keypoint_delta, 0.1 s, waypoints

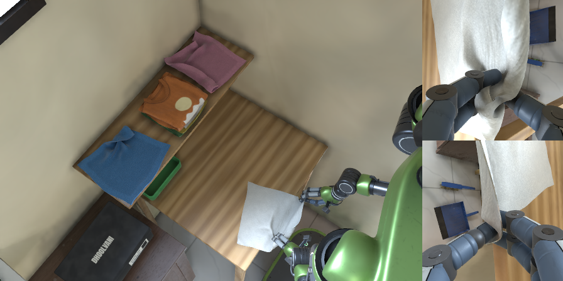R 309 1679 553, -77 63 12, -55 -74 39, 0, tips 0 -3 145, 12 4 147, -12 4 147. L 192 1681 391, -44 64 63, 54 75 -39, 0, tips 0 8 144, 12 0 146, -12 -2 146. Base. Camera 2493, -4 90 44, 100 4 0

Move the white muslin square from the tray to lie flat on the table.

R501502499503502500498495504t500495497i500506497m500506497 L500501499500498502500498502t500470481i500524485m500523486 B501500500
